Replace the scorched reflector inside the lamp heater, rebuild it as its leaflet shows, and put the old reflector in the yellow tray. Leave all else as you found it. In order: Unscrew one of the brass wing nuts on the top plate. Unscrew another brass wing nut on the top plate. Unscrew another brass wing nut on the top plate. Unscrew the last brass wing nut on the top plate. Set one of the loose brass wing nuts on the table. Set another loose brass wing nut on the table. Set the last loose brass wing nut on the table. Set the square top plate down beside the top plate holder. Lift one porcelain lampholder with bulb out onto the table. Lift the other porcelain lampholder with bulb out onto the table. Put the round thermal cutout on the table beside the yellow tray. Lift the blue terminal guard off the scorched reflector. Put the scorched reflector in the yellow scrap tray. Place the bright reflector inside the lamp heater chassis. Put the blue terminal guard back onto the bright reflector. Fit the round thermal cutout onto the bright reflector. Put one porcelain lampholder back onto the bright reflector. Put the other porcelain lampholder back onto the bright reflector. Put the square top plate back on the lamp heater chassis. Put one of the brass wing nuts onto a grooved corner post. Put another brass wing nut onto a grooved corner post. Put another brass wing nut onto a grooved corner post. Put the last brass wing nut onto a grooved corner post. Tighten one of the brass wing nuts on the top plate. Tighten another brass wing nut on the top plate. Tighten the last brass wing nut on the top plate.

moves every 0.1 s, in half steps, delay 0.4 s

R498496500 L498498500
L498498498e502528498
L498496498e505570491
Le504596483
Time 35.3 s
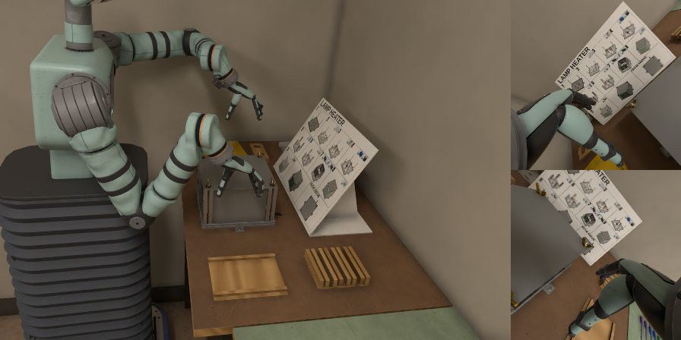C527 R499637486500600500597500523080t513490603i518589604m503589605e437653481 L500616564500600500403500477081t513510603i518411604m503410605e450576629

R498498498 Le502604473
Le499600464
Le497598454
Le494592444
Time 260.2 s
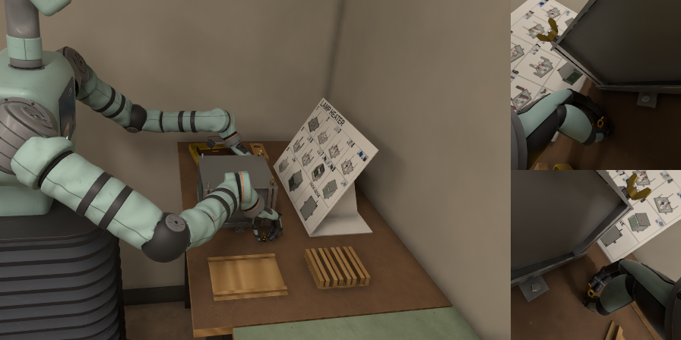C527 R519672488500600500591501542018t513525604i520555605m505556604e466619411 L503672572499600500407499536020t513476604i520443605m506443605e409631585

Rt500505500i500495500m500495500 Lt500494500i500506500m500506500
Rt500504500i500496500m500495500 Lt500495500i500507500m500506500
Rt500504500i500496500m500495500 Lt500495500i500507500m500506500
Rt500504500i500495500m500495500 Lt500495500i500507500m500506500
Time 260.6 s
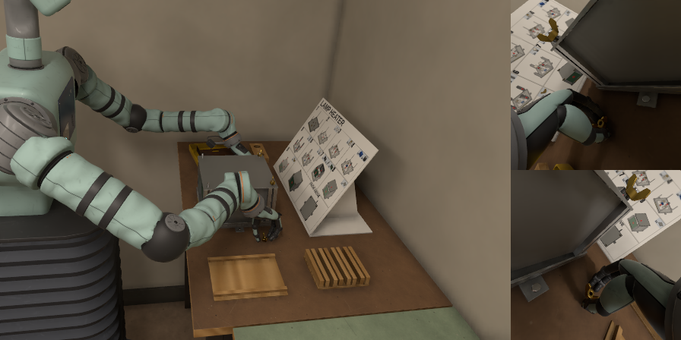C527 R519672488500600500591500542019t512523604i520556605m505555605e466619411 L503672572499600500407500536019t513477605i520445606m506445606e409631585

Rt500505500i500496500m500495500 Lt500500499i499508499m500500499
Rt500501500i500495500m500500499 Lt500493497i499504498m500504498
Ri500495500m500501500 Lt501486495i498505497m499506497
Rt501506498i500498499m500497498 Lt502482494i498506497m499508497
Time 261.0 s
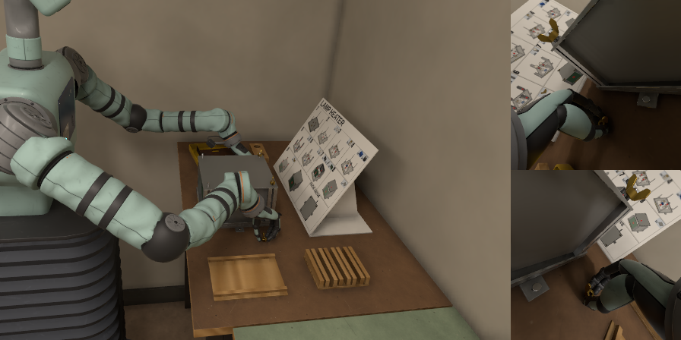C527 R519672488499600500591501542010t512527605i520550605m505549605e466619411 L503672572500600500407500536008t513472605i521452606m506451606e410631585

Rt501512496i499497498m500493498
R498498499t502518494i498495497m499492497 L498496499m500508496
R498494499i498493497 L498494499i498507497
R498488499m499493497 L499488497t502485495
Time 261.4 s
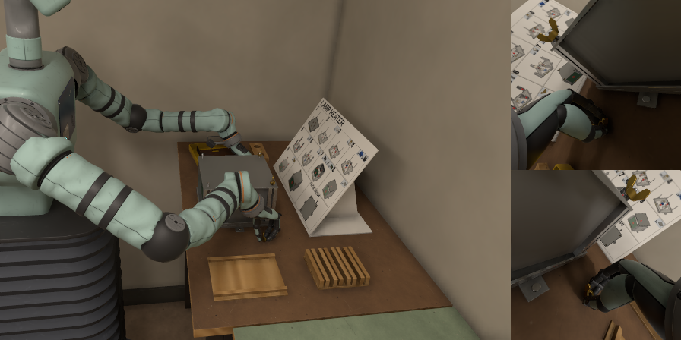C527 R519672488500600500591501542009t512527605i520547606m505549605e466619411 L503672572499600500407499536006t512471604i520454606m505452605e410631585

R498476499 L499476497
R499454497 L498454499
R497426497 L498424499
R496406498e521456492 L497404497
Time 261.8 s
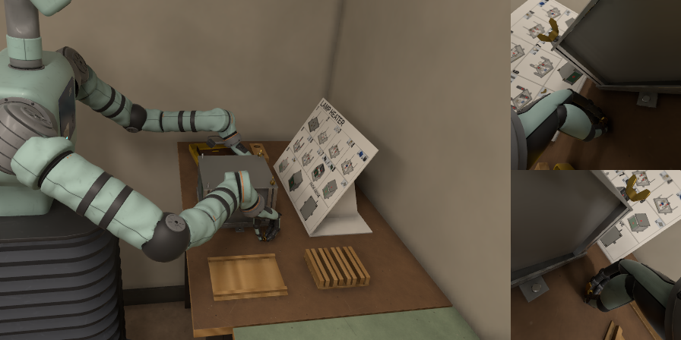C527 R519671488499600500591501542005t513530604i520548605m505547605e466619411 L503672572499600500407499536005t513470604i520453606m506452606e409631586

R498398499e525448494 L497398497
R498396499 L498396499
R498394499 L498394499
R482406505500502504500 L486406487500496504500e519458515
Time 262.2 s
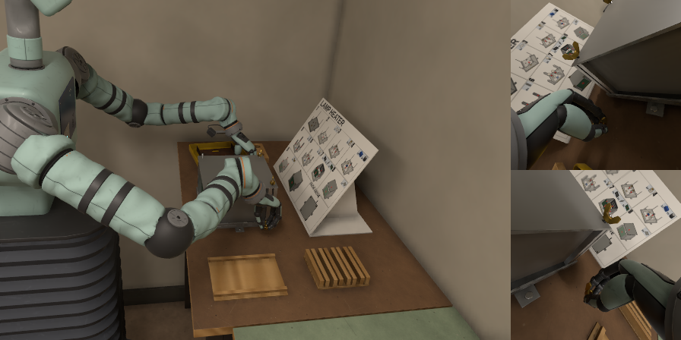C527 R519660488500600500591500542005t513530604i520548605m505547605e468616410 L503659572500600500407500536005t513471604i520453605m506452605e410628588

R451428515498502510500 L463428466502488510500
R428452524493502515500 L442454448504480515500
R412476530492502518500 L428478437503476519500
R406492534492502518500t501514495m500493496 L423492432502476521500
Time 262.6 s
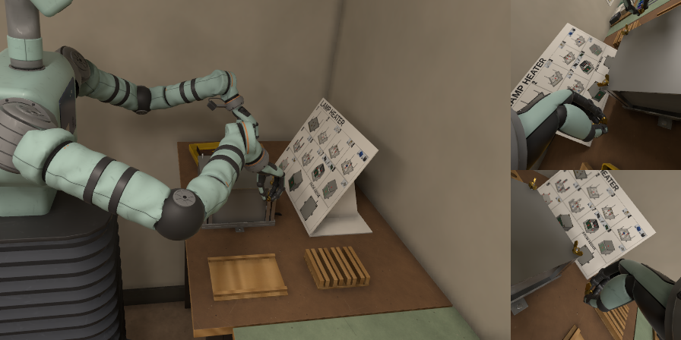C527 R517635489499600500591501541005t513530604i520548605m505547605e473602408 L502635571498600500406498535005t513471604i520453605m506452605e414616595

R406496534492504518500 L424496431502476521500
R408498533492504518500 L427500432504476521500e514470504
R412504530492502518500 L430506436504476520500
R433514522493502515500 L448514450502482514500
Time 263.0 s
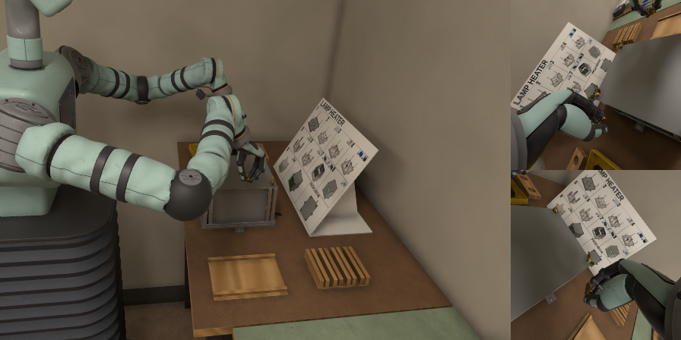C527 R502629494489599496591512540005t513530604i520548605m505547605e475597412 L489629560488599502403488521005t513471604i520453605m506452605e413611598

R466526511 L474526475499492508500
R490526502 L491526491498498504500
R498514499501500503500 L497514497499500502500
L499504497
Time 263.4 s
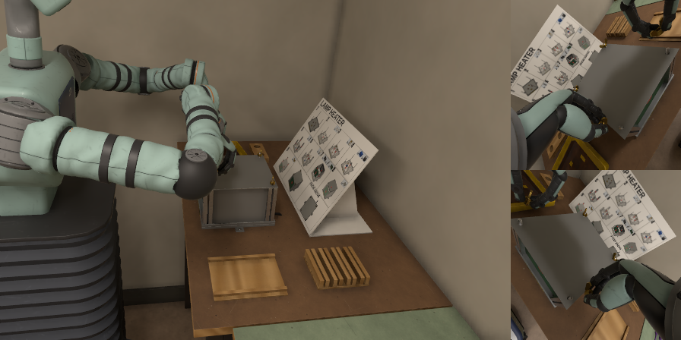C527 R482630501477597490589525537005t513530604i520548605m505547605e477591421 L474630546475597502403475503005t513471604i520453605m506452605e415604600

R497498497
hold
hold
hold
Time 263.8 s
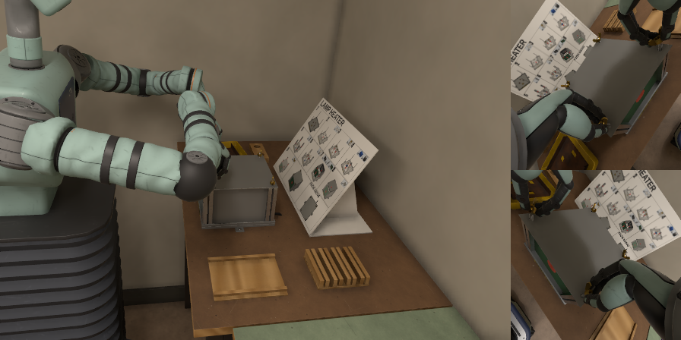C527 R480635502474596490589528536005t513530604i520548605m505547605e477594423 L472635545472596500404472501005t513471604i520453605m506452605e415605600

R499504497 L497504497
R501510498501498498500 L498508495
R501508498 L499508497
R499504497 L499504497
R497500497 L496500498
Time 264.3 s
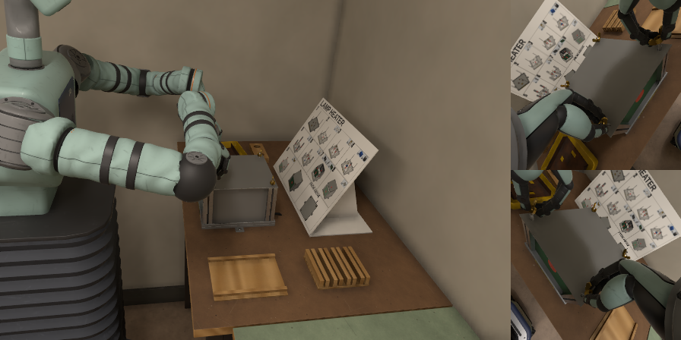C527 R480635502474596490589528536005t513530604i520548605m505547605e477594423 L472635545472596500404472501005t513471604i520453605m506452605e415606600

R495498496 L495498498
R494498495501500498500t500514495i498492497 L495498498501500498500
R491498496502500495500 L493496497501500494500
R491498496507500485500 L490496498500500485500e481522503
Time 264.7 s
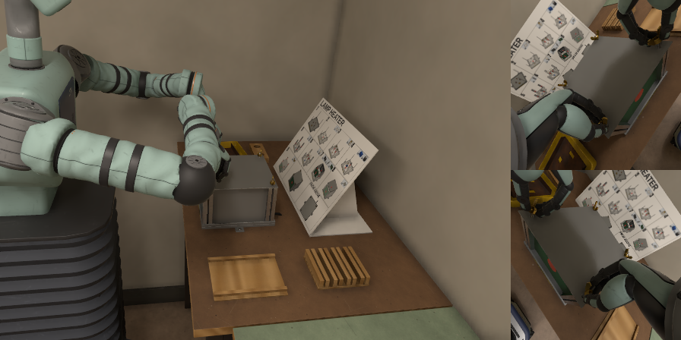C527 R480637502475596490589527537005t513530604i520548605m505546605e476596423 L472637544472596500404472501005t513471604i520453605m506452605e415607599

R491498496509500480500 L490496498499500478500
R493498497508500477500 L490498498499500473500
R493498497508500477500 L493498497500500476500
R495500498507500484500 L495502498501500483500
